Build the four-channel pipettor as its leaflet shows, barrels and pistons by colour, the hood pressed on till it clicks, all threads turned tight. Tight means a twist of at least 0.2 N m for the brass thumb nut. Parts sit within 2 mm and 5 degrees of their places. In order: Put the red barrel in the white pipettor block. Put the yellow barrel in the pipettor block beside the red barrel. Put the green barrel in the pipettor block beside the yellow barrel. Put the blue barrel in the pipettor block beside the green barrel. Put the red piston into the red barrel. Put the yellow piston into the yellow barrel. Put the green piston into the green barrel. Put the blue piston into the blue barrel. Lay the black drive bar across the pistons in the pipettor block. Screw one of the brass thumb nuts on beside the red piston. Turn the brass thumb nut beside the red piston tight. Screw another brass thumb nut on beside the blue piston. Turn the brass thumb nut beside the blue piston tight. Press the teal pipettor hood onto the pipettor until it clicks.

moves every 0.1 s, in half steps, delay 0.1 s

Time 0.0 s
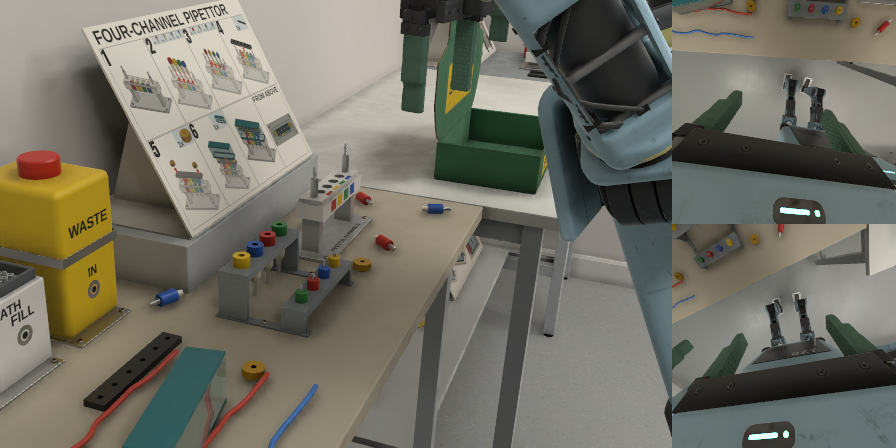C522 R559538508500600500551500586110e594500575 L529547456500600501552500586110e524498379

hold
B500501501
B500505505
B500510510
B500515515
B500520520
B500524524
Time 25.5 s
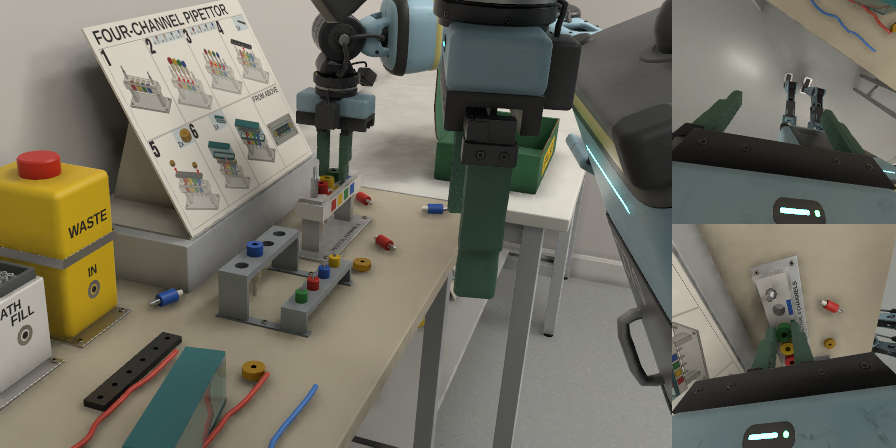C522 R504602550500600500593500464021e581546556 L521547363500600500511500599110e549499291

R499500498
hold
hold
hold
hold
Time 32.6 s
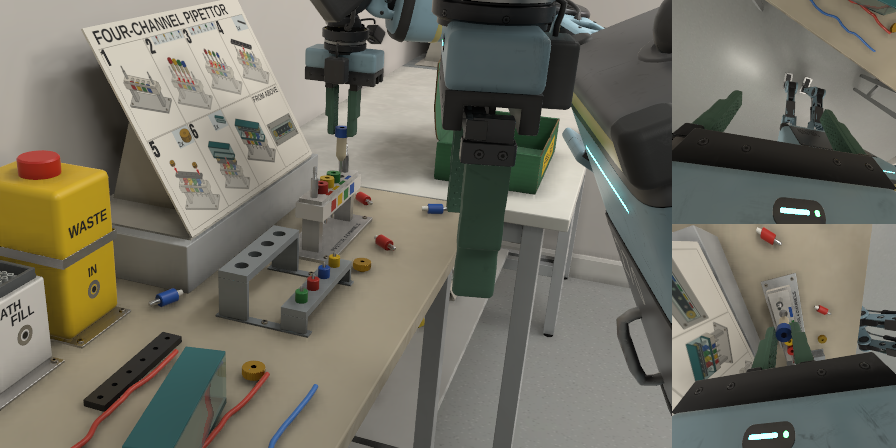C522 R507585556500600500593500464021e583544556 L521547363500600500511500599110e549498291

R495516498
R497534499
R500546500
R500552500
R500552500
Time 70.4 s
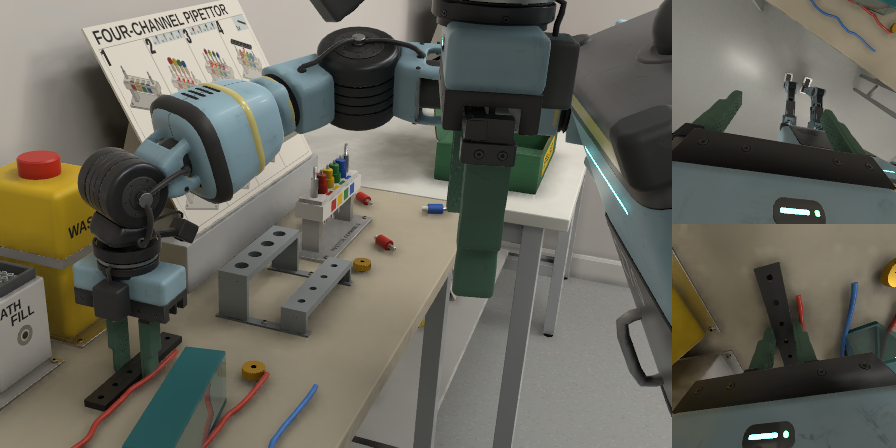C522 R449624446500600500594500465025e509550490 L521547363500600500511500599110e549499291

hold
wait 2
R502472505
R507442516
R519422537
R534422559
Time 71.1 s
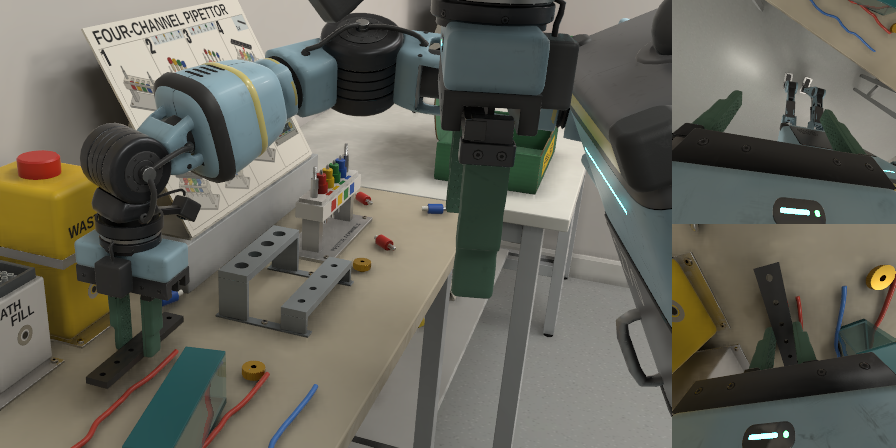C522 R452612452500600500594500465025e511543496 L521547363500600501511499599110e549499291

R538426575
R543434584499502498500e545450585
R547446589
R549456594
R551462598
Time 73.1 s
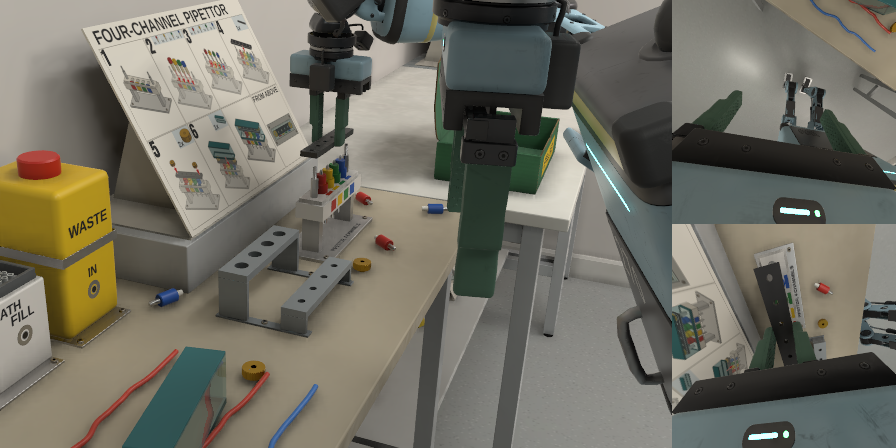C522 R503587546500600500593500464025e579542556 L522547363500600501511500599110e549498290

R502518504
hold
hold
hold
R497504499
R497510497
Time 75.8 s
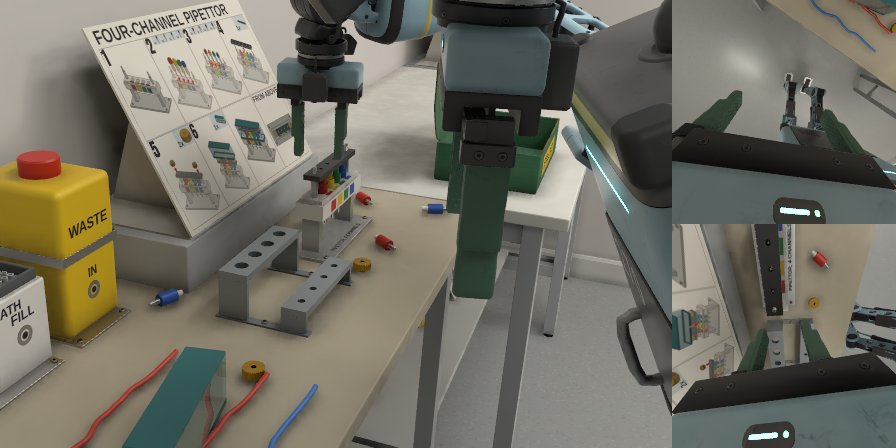C522 R497586519500600501599500486046e565535551 L521547363500600500511500599110e549498291

R479536395500474500500
R479538395500474500500e428486462
R478540394498474501500e428486458
R478540394498474501500e426492453
R479538395498474501500e426500448
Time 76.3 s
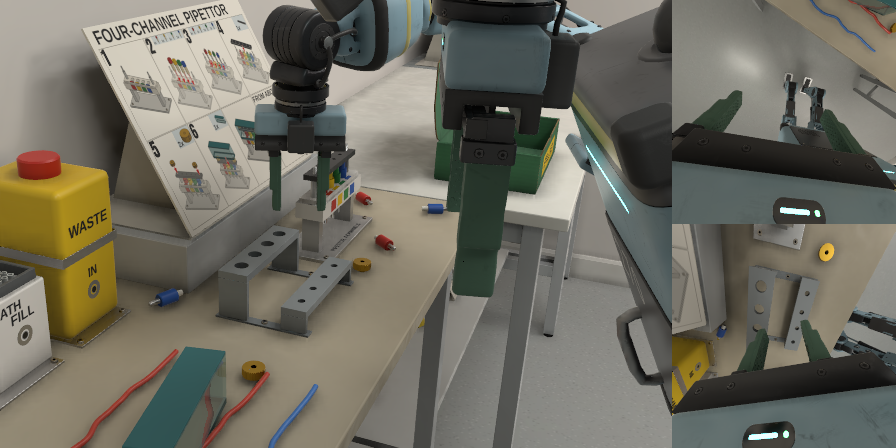C522 R491596491500600500599500510046e546532541 L521547363500600500511500599110e549498291

R479538395498474501500e424504440
R479540395500474500500e426506435
R479538395500474500500e427508426
R480540393498474501500
R480540399498476501500
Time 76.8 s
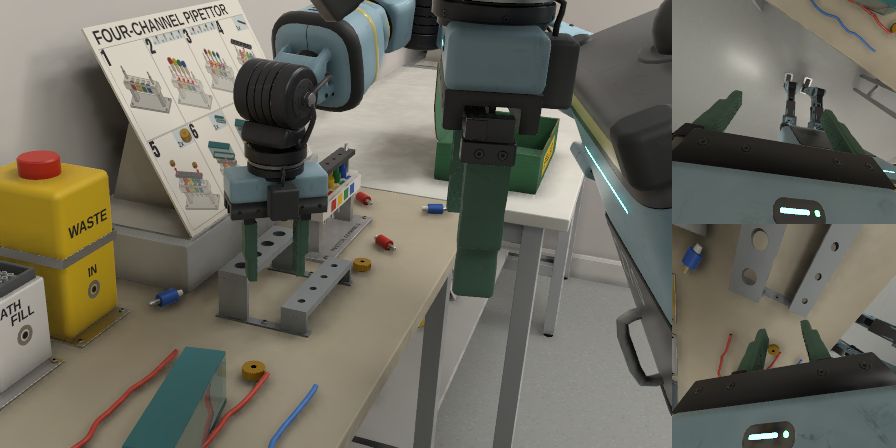C522 R486606462500600501594500534046e526534522 L521547363500600500511500599110e549498291

R484540411500478500500
R485536434498484501500
R492534464498492501500
R498524490
hold
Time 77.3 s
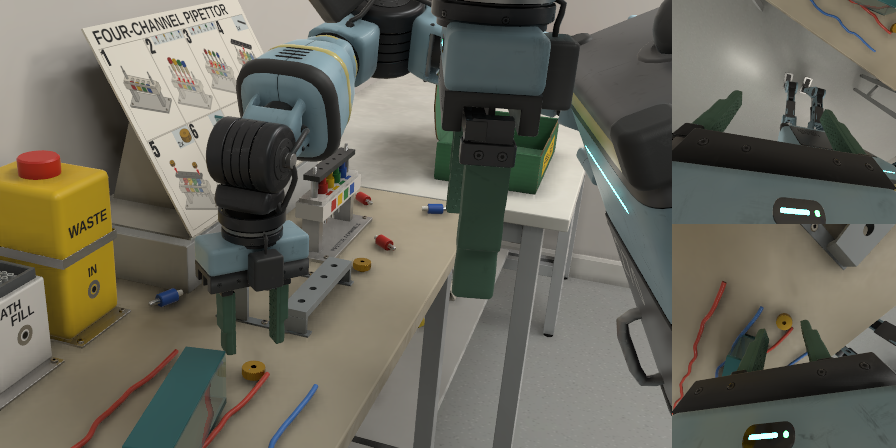C522 R482616445500600500588500547046e517540510 L521547363500600500511500599110e549498291

R500502500
hold
R500500500500498500500
hold
hold
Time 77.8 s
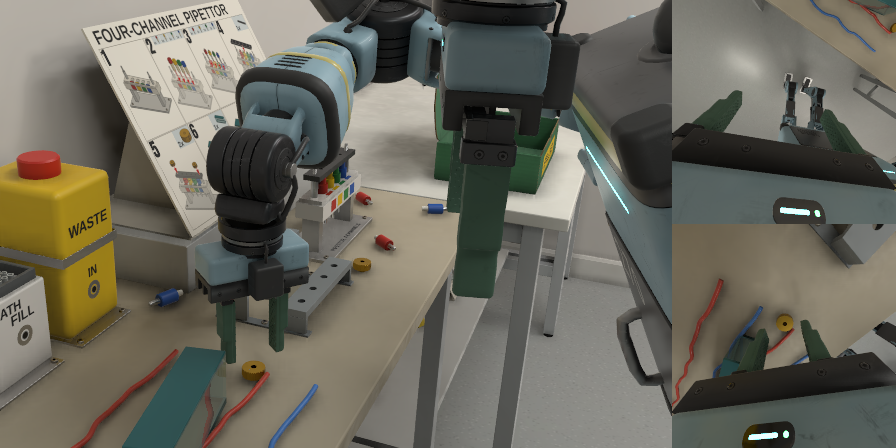C522 R482617445500600500588500548046e517540510 L521547363500600500511500599110e549498291

hold
R501518502
R501534502e496512495
R503536501
R500522500
R500512500
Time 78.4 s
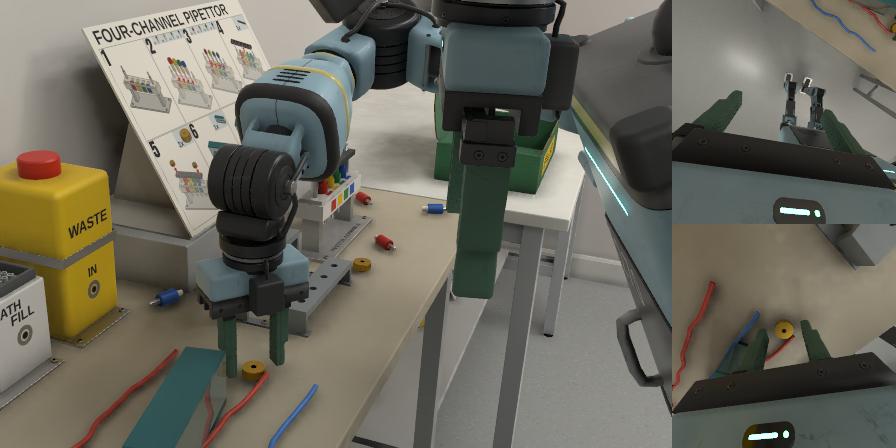C522 R483623445500600500588500548046e516543509 L521547363500600500511500599110e549499291

hold
hold
R500500500500500500460
R500500500500500500460
R500500500500500500461
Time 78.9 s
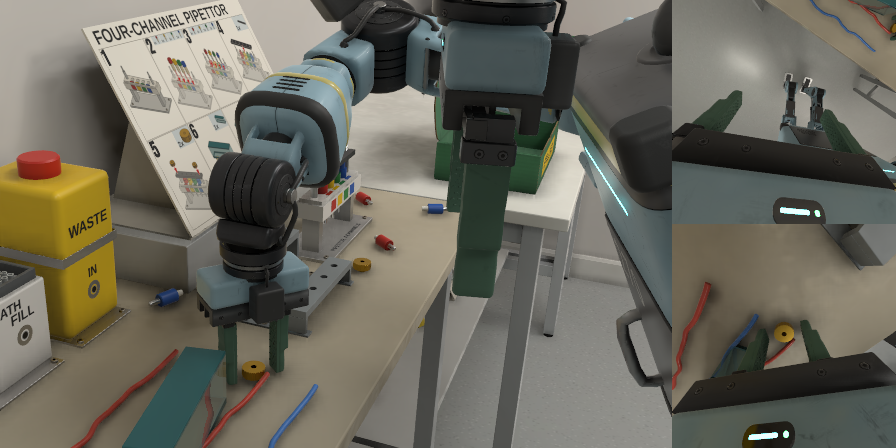C522 R482624445500600500588500548032e516543509 L521547363500600501511500599110e549499291

hold
hold
hold
R501472508500498500500
R503446521500494500500
R508436551500484500500
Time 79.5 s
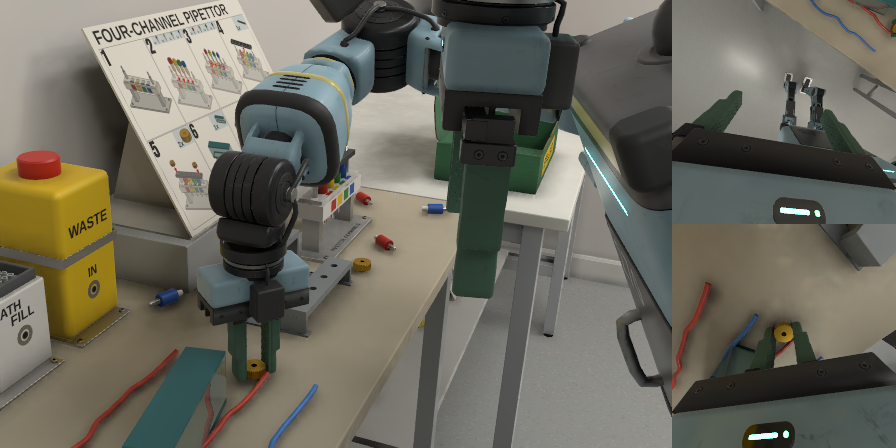C522 R483618447500600500587500550024e518540512 L521547363500600501511500599110e549499291

R515444581500474500500
R516450598500468500500e558472579
R516452603501466497500
R518454602501466497500
R518456602502466499500
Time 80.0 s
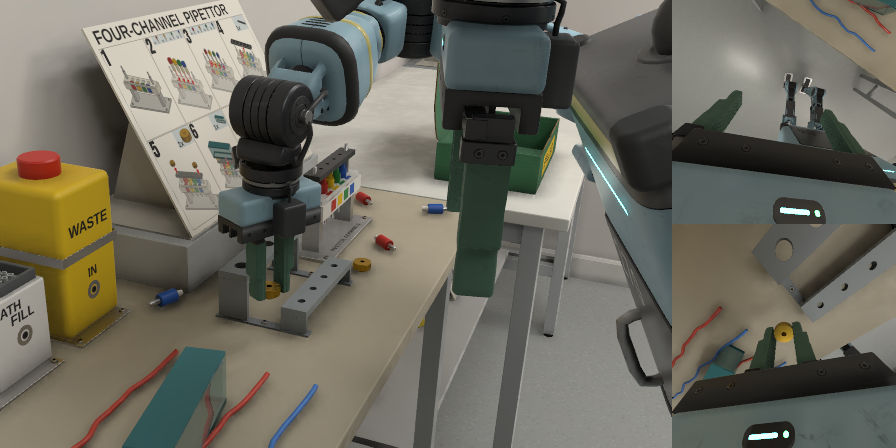C522 R486606469500600500572500570024e534534531 L521547363500600501511499599110e549499291

R517456604500466500500
R519454604500466500500e573496555
R519456604502468499500e573498548
R516456603502468499500e566498538
R515458601501466497500
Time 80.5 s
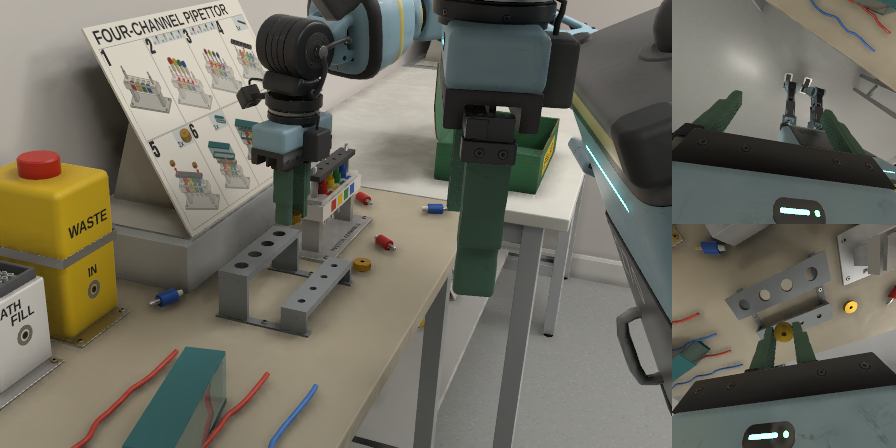C522 R492593500500600500544500590024e554534546 L521547363500600501511499599110e549499290

R516454598500466500500
R515464586502472499500
R512472569502476499500
R508482562502480499500
R509492559500480500500
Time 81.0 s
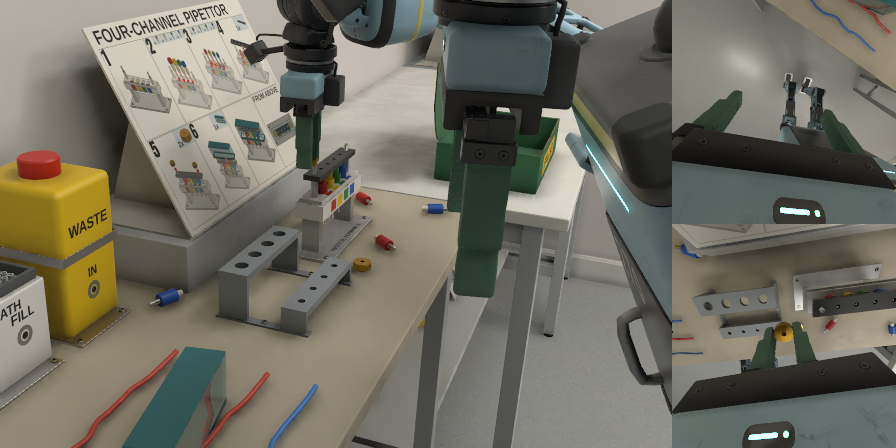C522 R495584520500600500522500598024e566537552 L521547363500600501511499599110e549498290

R510506557500482500500
R510516550500484500500
R504524529502490499500
R500526509
R500518500
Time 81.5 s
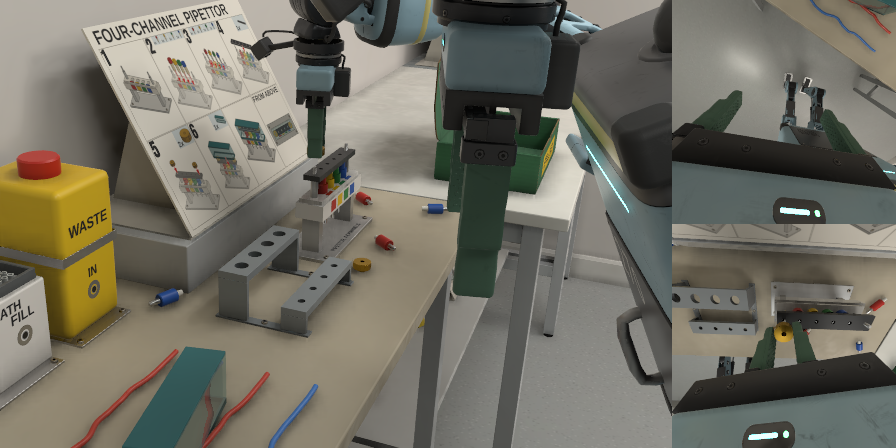C522 R497587531500600500509500600024e570540554 L521547363500600500511500599110e549498291

R500508500
hold
hold
hold
R499504498
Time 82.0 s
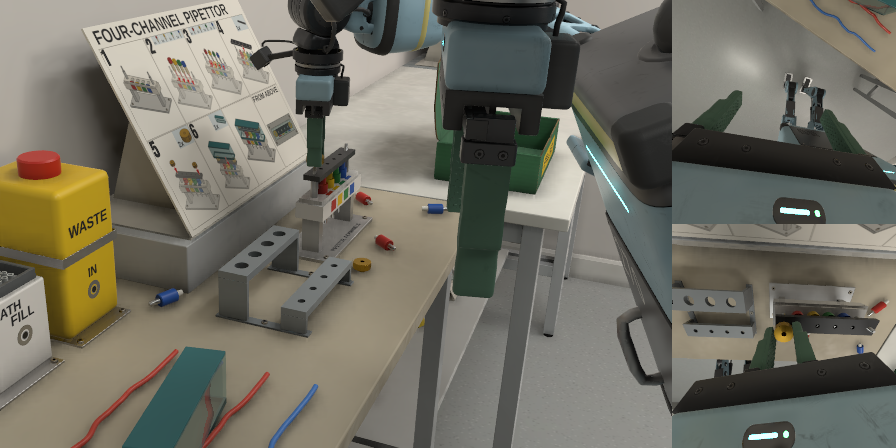C522 R497589532500600500509500600024e571541554 L521547363500600500511500599110e549498291

R497510497e502494499
R499514498
R499512498500506500500
R497510499498544501500
R497506499500584500500
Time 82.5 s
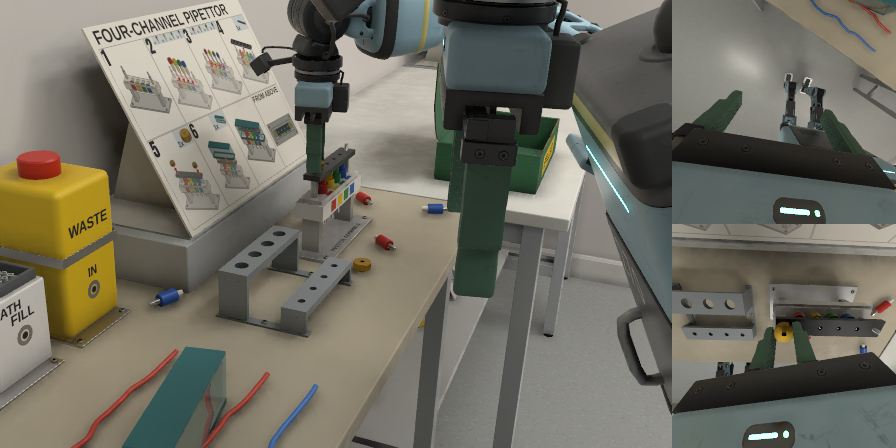C522 R497591531500600500522500598024e570540554 L522547363500600500511500599110e549498291

R497506499501604502500
R497506499501608502500e502496499
R497506499501606502500
R497506499501608502500
R497506499501608502500
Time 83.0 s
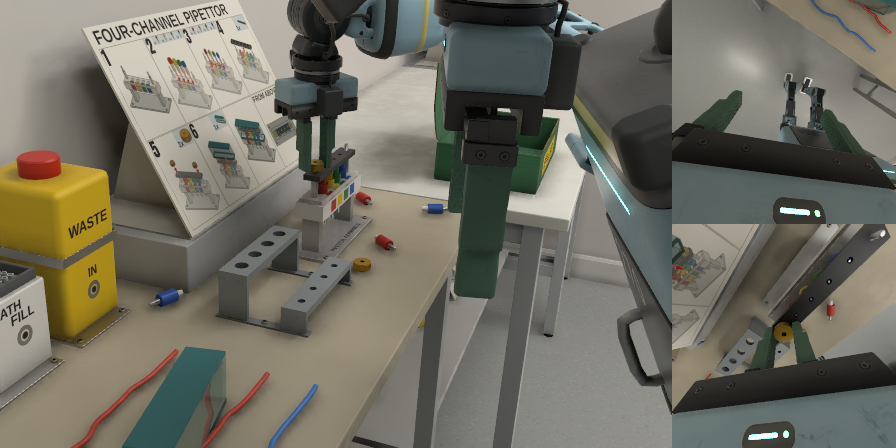C522 R497591531500600500592500538024e570540554 L522547363500600500511500599110e549499291

R497506499501608502500e502494499
R497506499501608502500
R497506499501608502500
R497506499501610502500
R497506499501608502500
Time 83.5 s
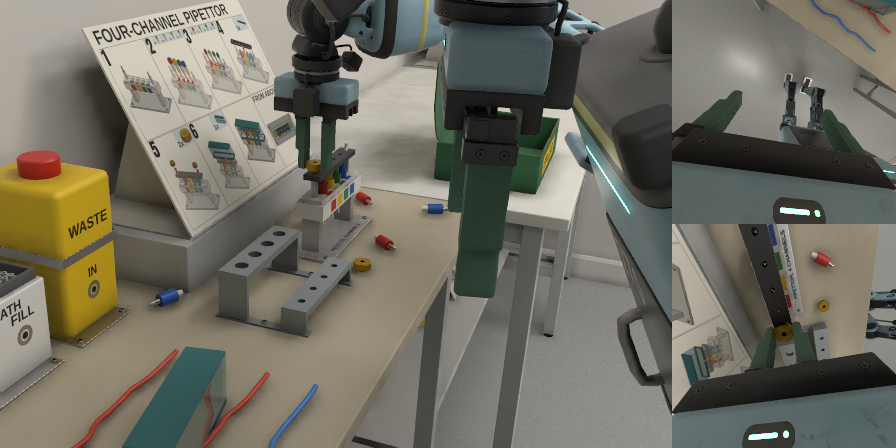C522 R497591531500600500582500443024e570540554 L522547363500600500511500599110e549499291

R497506499501606502500e502494499
R497506499501608502500
R497504499501608502500
R499504498501608502500
R499504498503608501500
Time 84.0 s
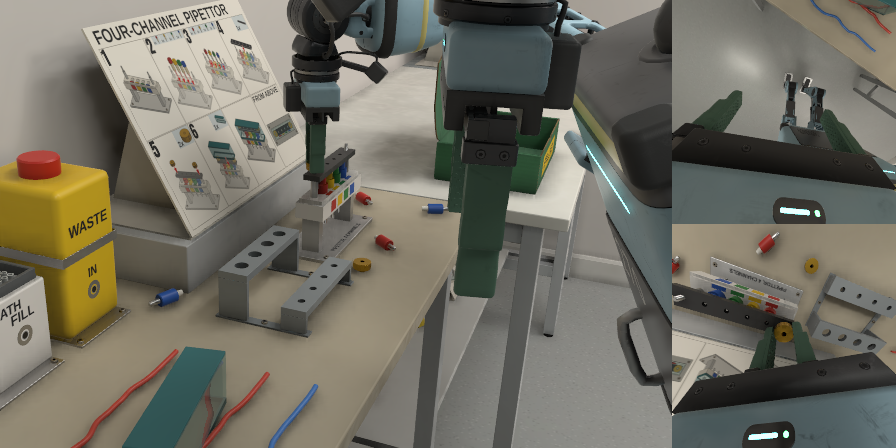C522 R497591531500600499499499400024e571539554 L521547363500600500511500599110e549499291

R499504498503610501500e497498499
R499504498503608501500
R499504498500606500500
R499504498500606500500e497492497
R499504498500608500500
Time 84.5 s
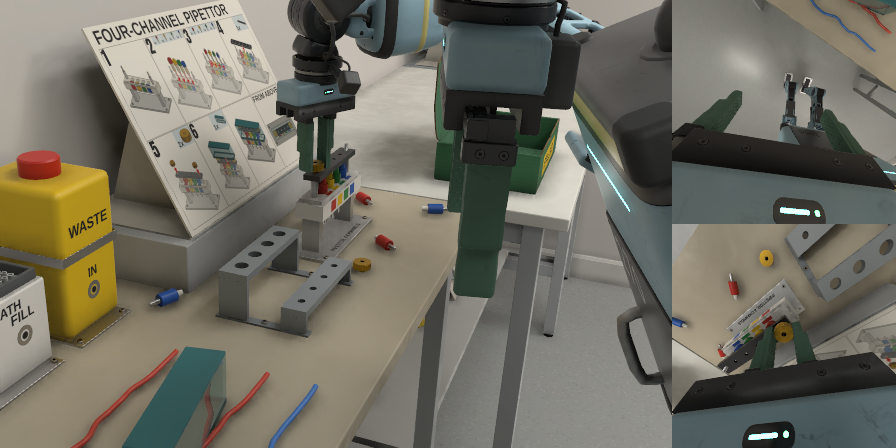C522 R497592531500600500411500454024e571539553 L522547363500600500511500599110e549498291

R499504498501608502500
R499504498500608500500
R499504498500608500500
R497504499501608502500e499492498
R497504499501608502500
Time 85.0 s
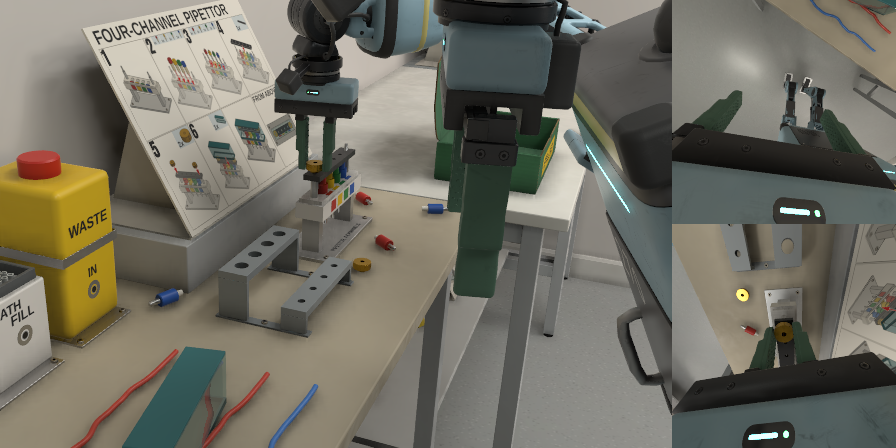C522 R497592531500600500408500540024e571538553 L522547363500600501511500599110e549498291

R497504499501602502500
R497504499500564500500
R497504499500524500500
hold
hold
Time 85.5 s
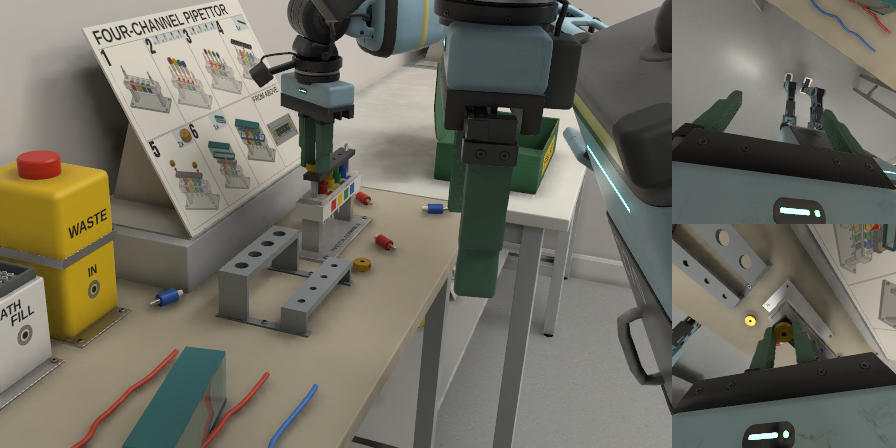C522 R497592531500600500438500578024e571538553 L522547363500600500511500599110e549498291

R497504499500500500510
hold
hold
hold
R502500499500494500500
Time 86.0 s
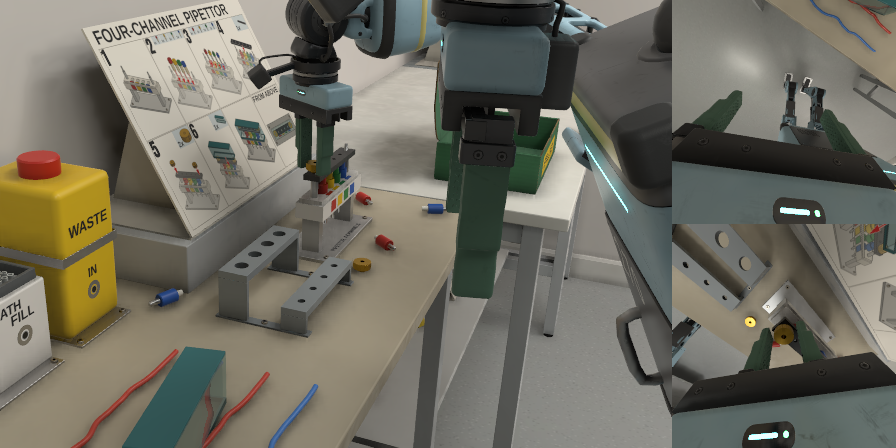C522 R497592531500600500437500578034e570538553 L521547363500600500511500599110e549498290

R502500499500454500500
R500500500500412500500
R500500500500392500500e497500499
R500500500499388498500
R500498500499388498500
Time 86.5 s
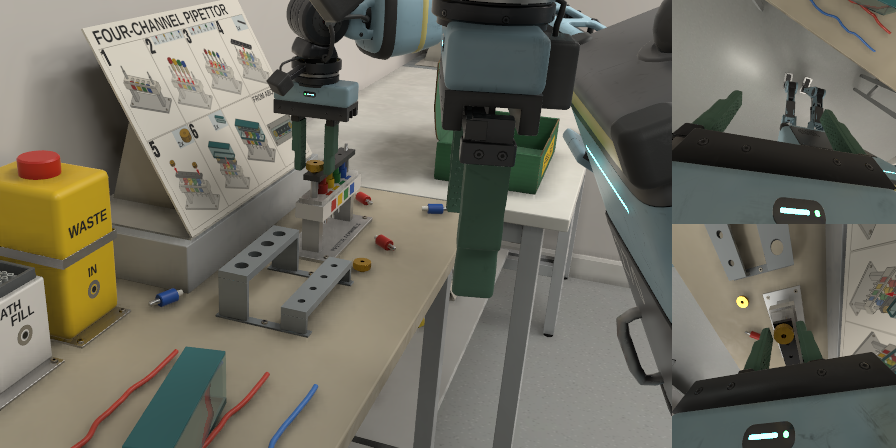C522 R497592531500600500401500515034e570538553 L521547363500600500511500599110e549498291

R500502500499388498500
R500500500498388501500e504496500
R500500500498386501500
R500498500500386500500
R500502500499388498500
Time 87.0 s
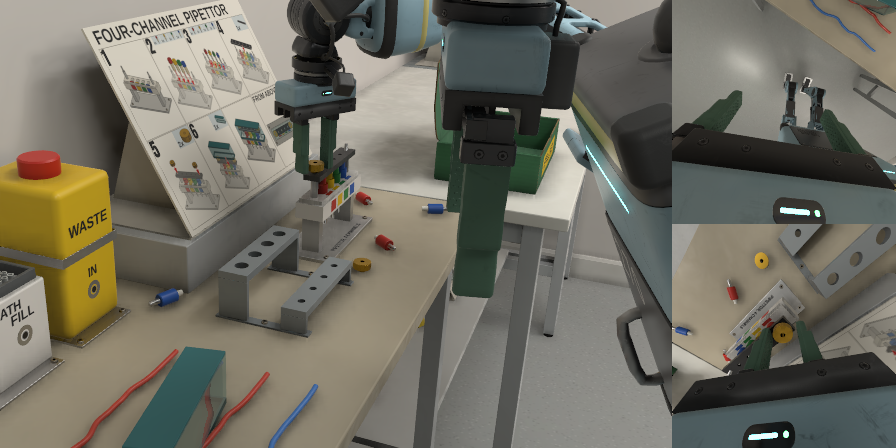C522 R497592531500600500437500422034e571539553 L521547363500600500511500599110e549498291

R498500501499388498500
R500500500500388500500e497500499
R500500500500386500500
R500500500497386499500
R500500500499388498500e497500499
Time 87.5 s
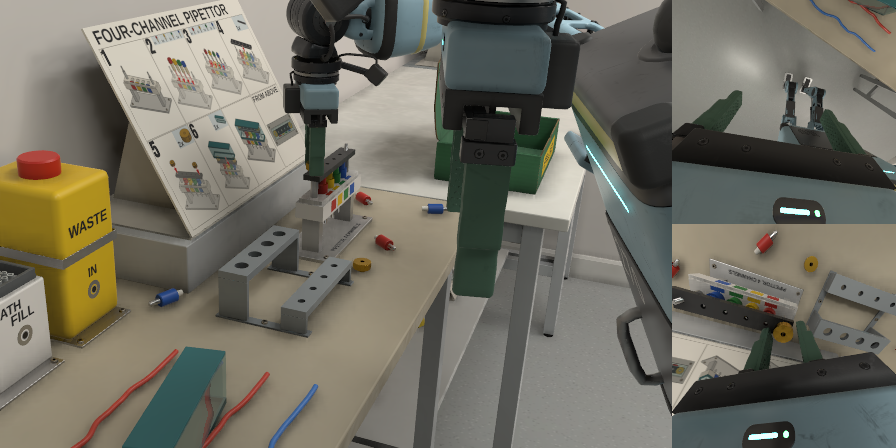C522 R497592531500600500536500407034e570540554 L521547363500600501511500599110e549498291

R500500500500388500500
R500500500500388500500
R500502500499388498500
R500500500499386498500e502496499
R500500500499388498500
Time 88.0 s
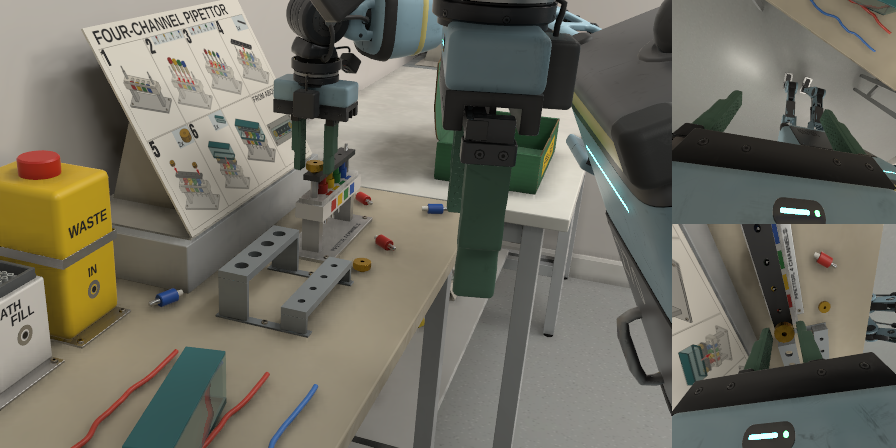C522 R497592531500600500599500483034e570540554 L521547363500600500511500599110e549499291

R500500500499388498500
R500500500499388498500
R500500500497388499500
R500500500497388499500e500500500
R500500500500386500500
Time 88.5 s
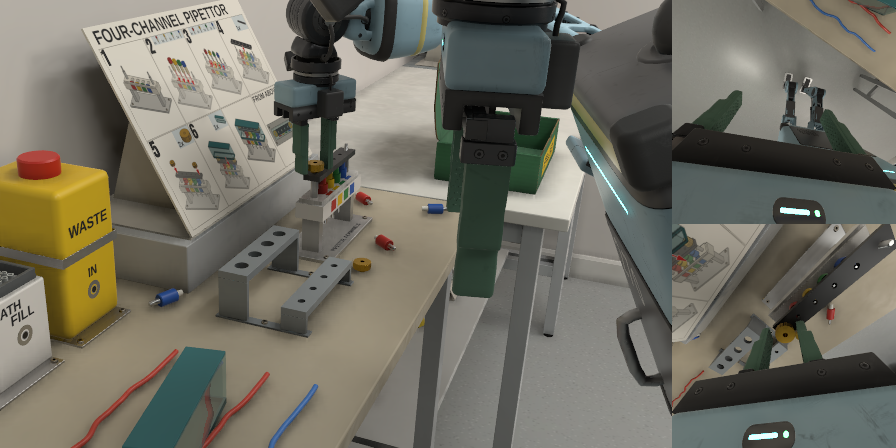C522 R497592531500600500565500576034e570541554 L521547363500600500511500599110e549498291

R500500500500394500500
R502502499499434498500
R500500500500476500500
R500500500500496500500
hold
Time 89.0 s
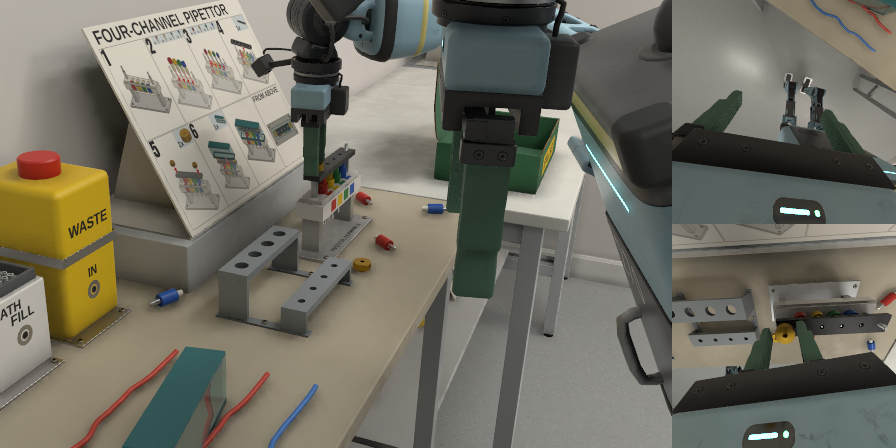C522 R497592531500600500519500598034e570541554 L521547363500600500511500599110e549498291

hold
R500500500500500500466
hold
hold
hold
R499500498500508500500
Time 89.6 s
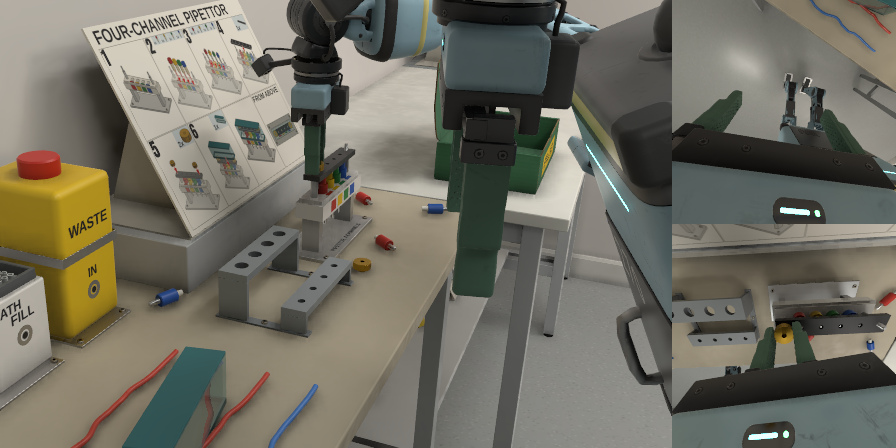C522 R497592531500600500519500598024e570541554 L521547363500600500511500599110e549498291

R499500498500546500500e499494498
R499500498500588500500
R499500498501610502500
R499500498501614502500e502494499
R499500498501614502500
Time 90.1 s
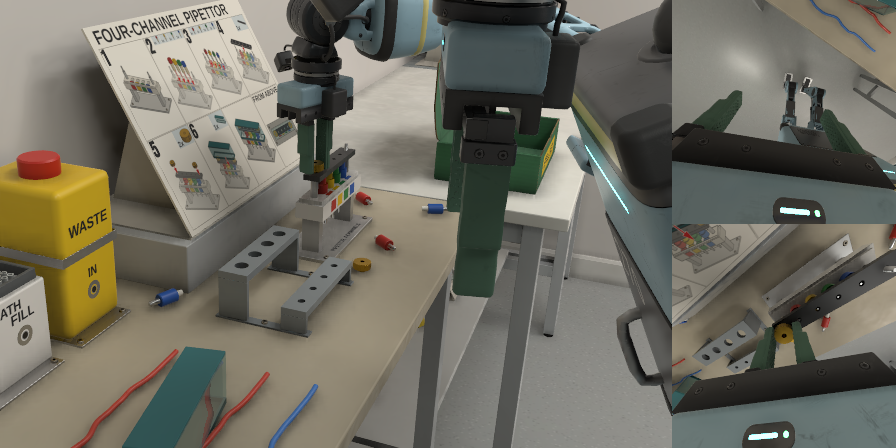C522 R497592531500600500580500559024e570540554 L521547363500600500511500599110e549498291

R499500498501614502500
R498500496501614502500
R498500496501614502500e499494498
R498500496501612502500
R498500496501612502500
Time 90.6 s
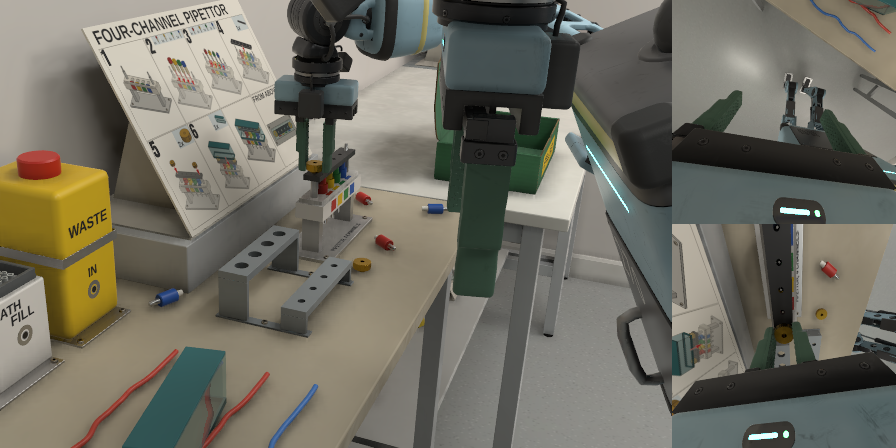C522 R497592531500600500592500461024e571540554 L521547363500600500511500599110e549499291

R497500497501614502500
R497500497501614502500e499492498
R497500497503614501500
R497500497503614501500
R497500497503614501500
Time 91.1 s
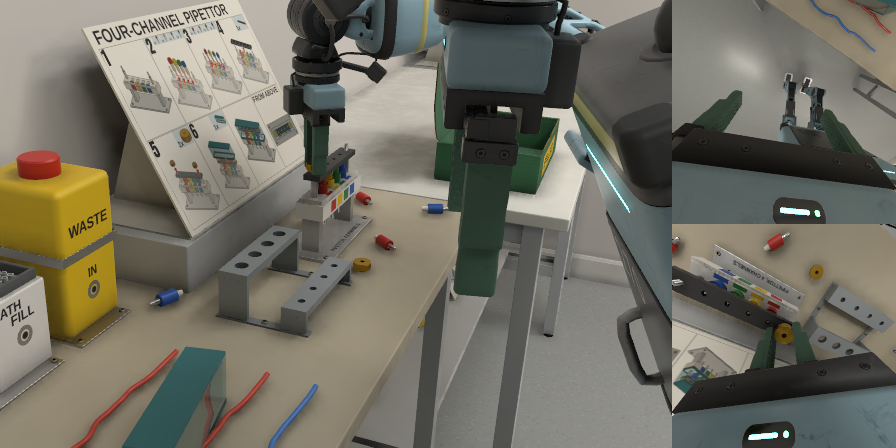C522 R497592531501600499503499400024e570539553 L521547363500600500511500599110e549498291

R497500499503614503500
R497500499503614503500e502494499
R497500499503614501500
R497498499501614502500
R497498499503614501500
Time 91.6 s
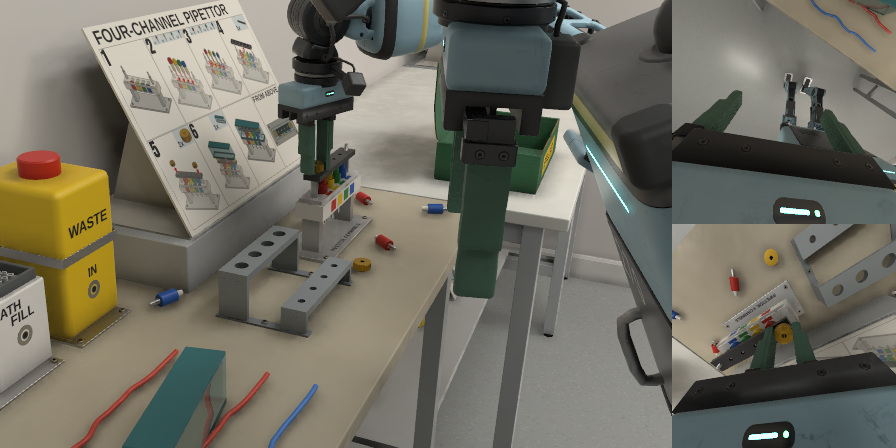C522 R497592531500600499421500439024e571539554 L521547363500600500511500599110e549499291

R497498499503614501500e499492498
R497498499503614501500
R497498499503612501500
R498498501501612502500
R498498501501614502500e500498500
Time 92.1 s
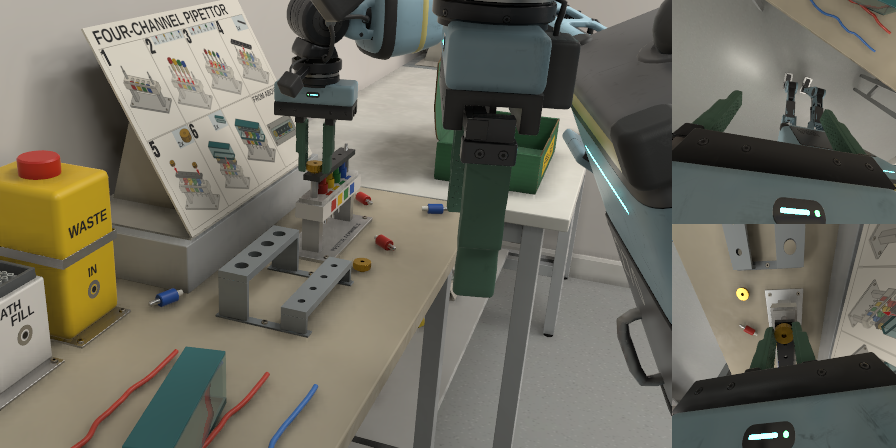C522 R497592531500600500412500548024e571539553 L521547363500600500511500599110e549499291

R498498501501606502500
R497498499501566502500
hold
R500498500501504502500
hold
